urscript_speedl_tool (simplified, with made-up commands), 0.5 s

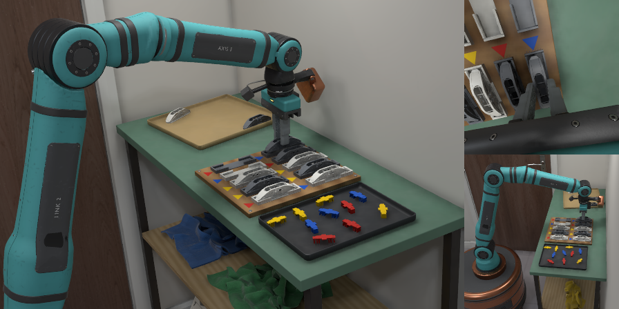R 62 712 1688, -3 100 6, -47 -7 88, 20. Camera 761, -4 40 91, 100 9 0

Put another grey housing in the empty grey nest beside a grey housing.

speedl(in_tool([0.000, 0.000, 0.011, 0.01, 0.00, 0.00]), a=5)
rq_move(183)
